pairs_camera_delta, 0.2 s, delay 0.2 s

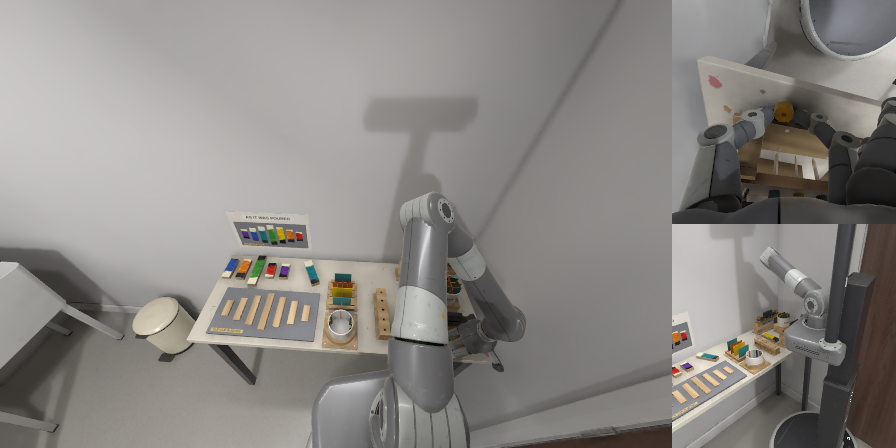R 469 454 836, -2 66 75, -99 9 -11, 26, tips 0 -26 175, 30 123 158, 0 23 177, -30 123 158. Base. Camera 923, 0 -74 -67

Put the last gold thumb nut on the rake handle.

position x=+0 y=-6 z=-5 rotation rx=-0.1 ry=+0.0 rz=-0.1 grip=-18 thumb thumb_x=+0 thumb_y=+8 thumb_z=-2 index index_x=+0 index_y=-13 index_z=+11 middle middle_x=+0 middle_y=-11 middle_z=-3 ring ring_x=+0 ring_y=-13 ring_z=+10 | base forward=+0 left=+0 turn_left=+0.0
